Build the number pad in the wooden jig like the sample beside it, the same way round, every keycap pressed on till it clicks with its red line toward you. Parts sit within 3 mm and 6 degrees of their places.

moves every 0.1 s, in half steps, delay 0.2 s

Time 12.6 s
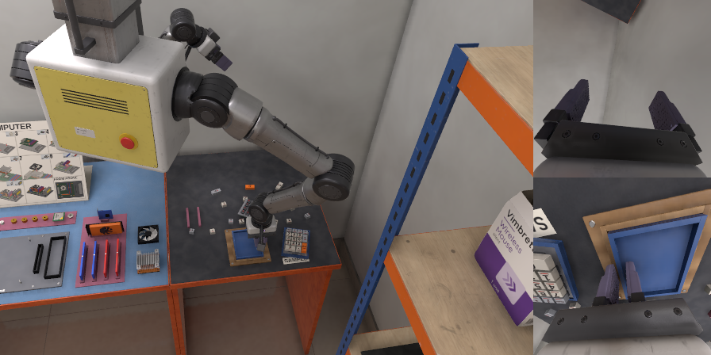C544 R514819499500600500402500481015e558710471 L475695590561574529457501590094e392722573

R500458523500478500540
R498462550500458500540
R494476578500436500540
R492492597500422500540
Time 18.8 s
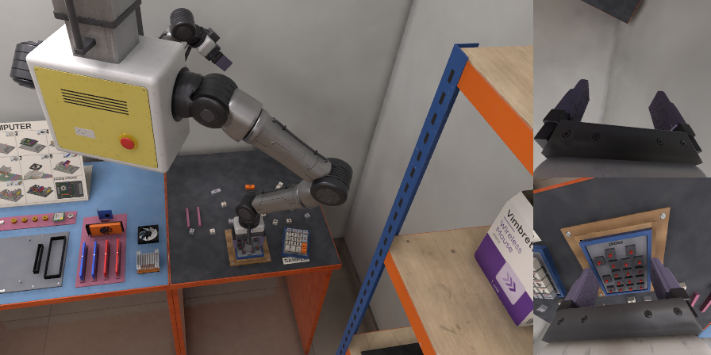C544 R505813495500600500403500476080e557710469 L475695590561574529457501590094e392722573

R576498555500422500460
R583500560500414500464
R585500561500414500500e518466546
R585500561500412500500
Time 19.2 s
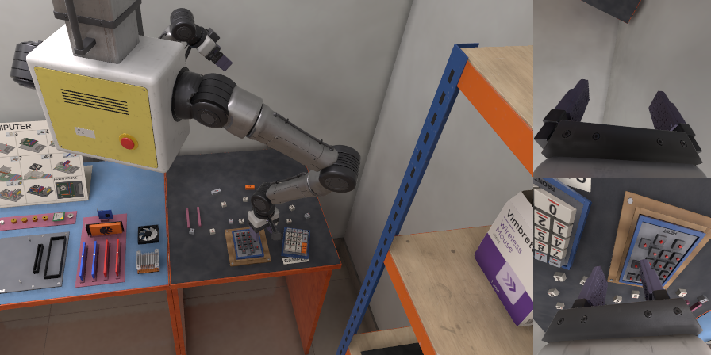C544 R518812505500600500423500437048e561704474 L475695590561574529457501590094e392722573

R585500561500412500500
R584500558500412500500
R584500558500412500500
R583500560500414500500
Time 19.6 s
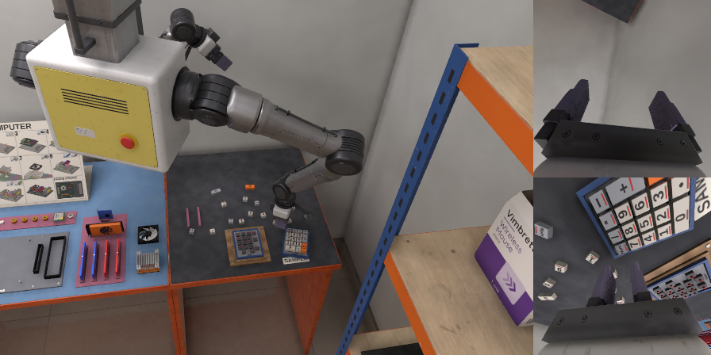C544 R535812517500600500474500403026e564698483 L475695590561574529457501590094e392722572

R579500559500418500500
R567508550500428500500
R552520539501442498500
R532522524501462498500
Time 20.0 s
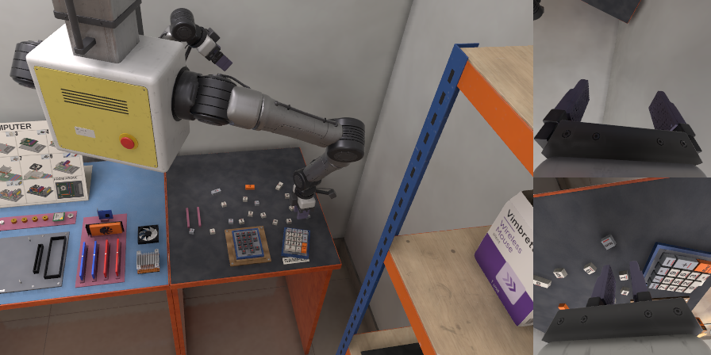C544 R554812530500600500538500407026e565694494 L475695590561574529457501590094e392722572

R517516512500480500500
R508508503500492500500
R504502501
hold
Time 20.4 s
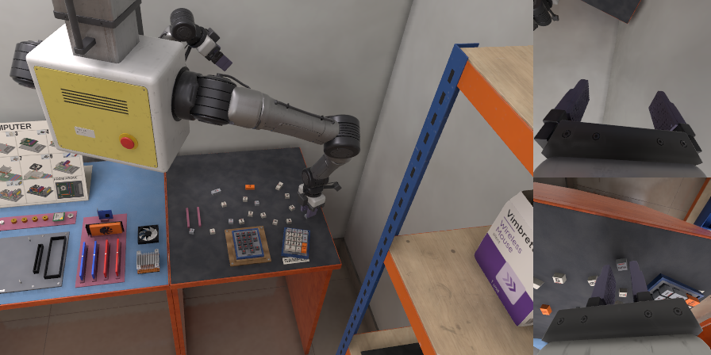C544 R558816534500600500554500416026e563696498 L475695590561574529457501590094e392722572

hold
R498514499
R494526498
R494526498
R498514499500498500487
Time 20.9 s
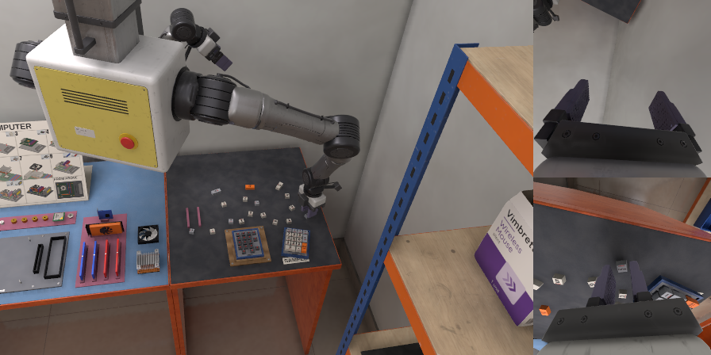C544 R559818534500600500554500416026e562698499 L475695590561574529457501590094e392722572

hold
hold
hold
hold
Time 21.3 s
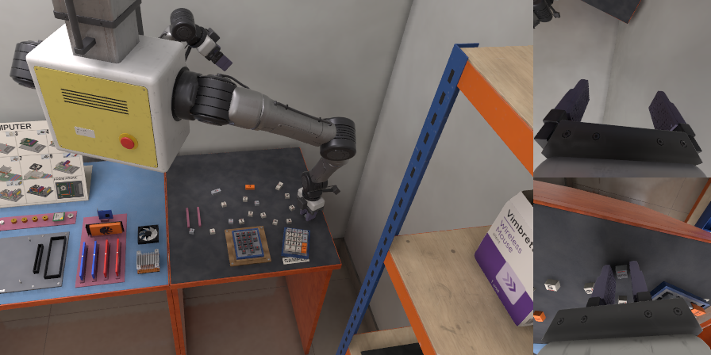C544 R558820534500600500555500416026e561700500 L475695590561574529457501590094e392722572

R500500500
R500500500500500500495
R500496500
R500490500
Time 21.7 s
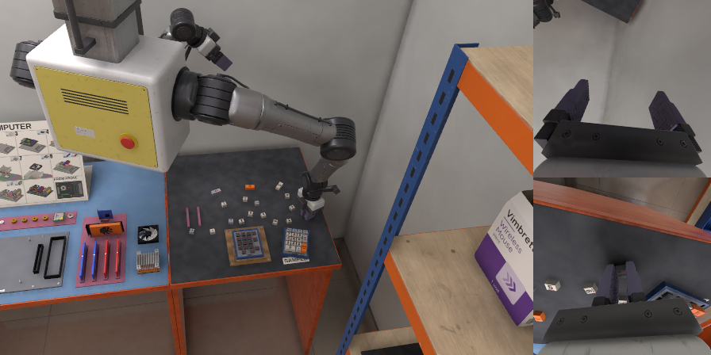C544 R558820534500600500555500416016e562700500 L475695590561574529457501590094e392722572

R500478500e509480499
R496468499500504500500
R477456488498522499500
R451452477497542501500
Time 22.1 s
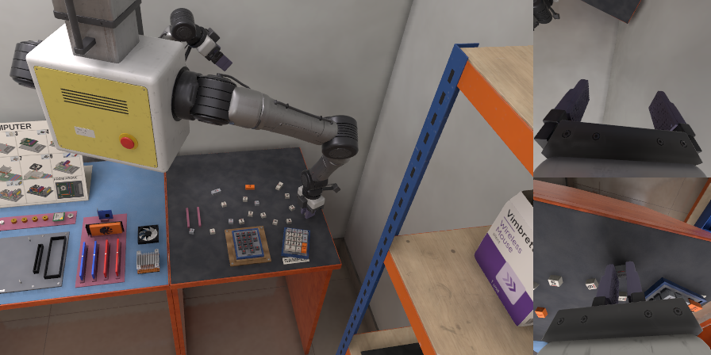C544 R558816534500600501554500416016e563696499 L475695590561574529457501590094e392722572

R427466467500564500500e511492449
R410488459500580500500e502514452
R402500454500586500500
R401500456500588500500
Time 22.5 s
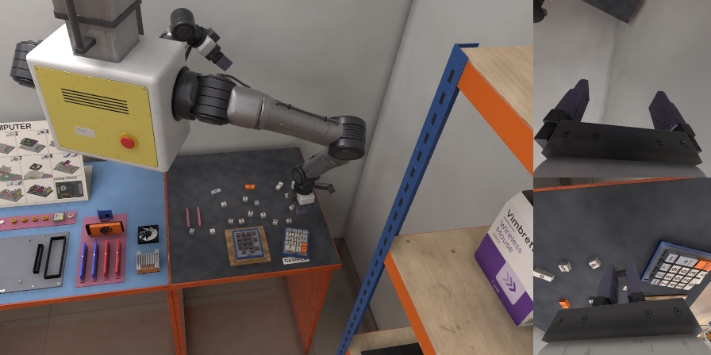C544 R547809529501600500523500403016e566693492 L475695590561574529457501590094e392722572

R404500459500588500500
R403502456500588500500
R401502456502588501500
R403500456502588501500
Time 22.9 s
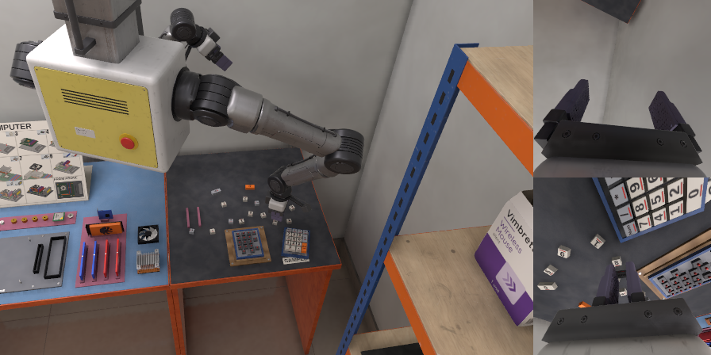C544 R527809519501600500462500407016e564698485 L475695590561574529457501590094e392722573

R403500456499588502500
R405500457499586502500
R419500464500572500500
R439502473500556500500
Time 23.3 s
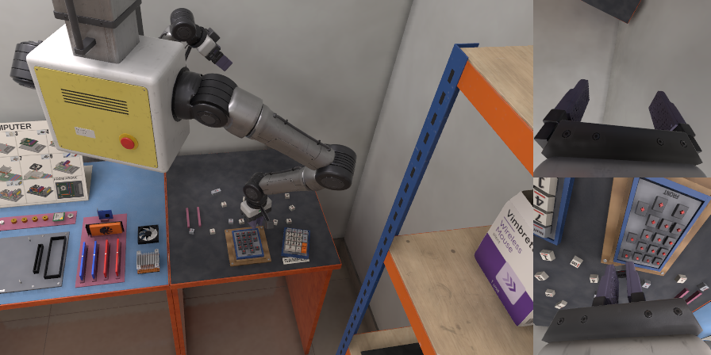C544 R506809510500600500415500447016e559707479 L475695590561574529457501590094e392722573

R465504484500534500500
R482506492500518500500
R493506496
R498504499500502500500
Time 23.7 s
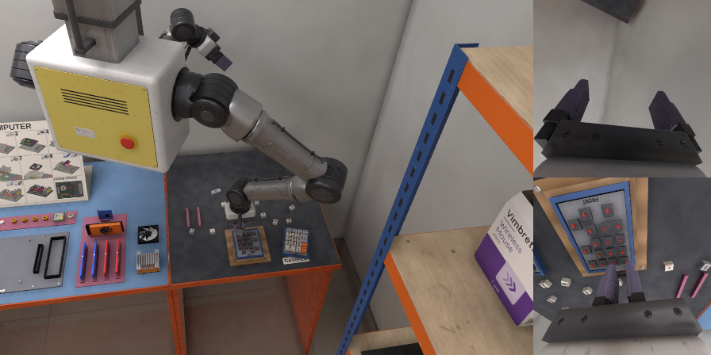C544 R495810505500600500402500479016e554715474 L475695590561574529457501590094e392722573

hold
hold
R500510500
R500518500e495506509
R500518500
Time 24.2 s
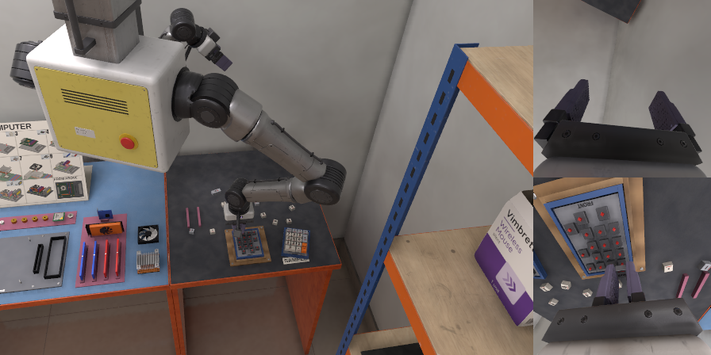C544 R495810505500600500402500481016e553717474 L475695590561574529457501590094e392722573

R502512501
R501508498
R498504499500500500510
R500502500500500500506
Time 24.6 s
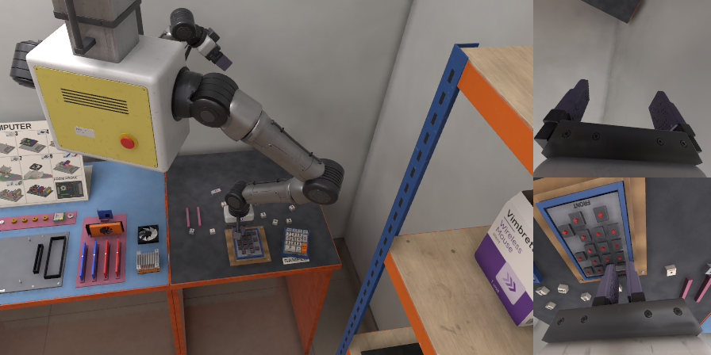C544 R495814505500600500402500481016e552718475 L475695590561574529457501590094e392722572

hold
R500500500
hold
hold
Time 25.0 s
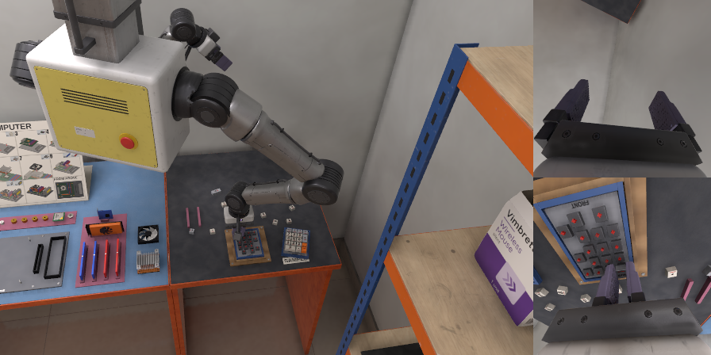C544 R495814505500600500402500481019e552718475 L475695590561574529457501590094e392722572

hold
R500492500
R500488500500500500479
R500490500
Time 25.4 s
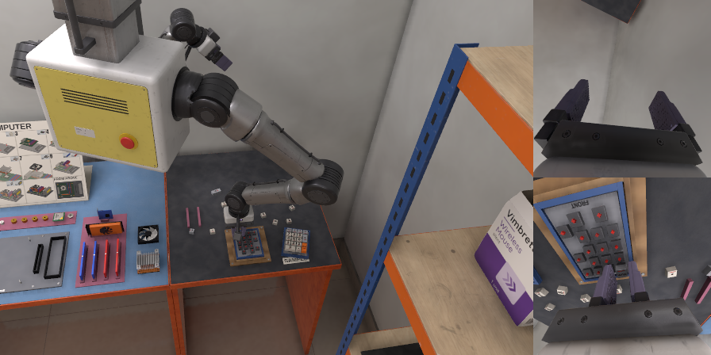C544 R495814505500600500402500481022e552718475 L475695590561574529457501590094e392722572

hold
hold
hold
R502508501
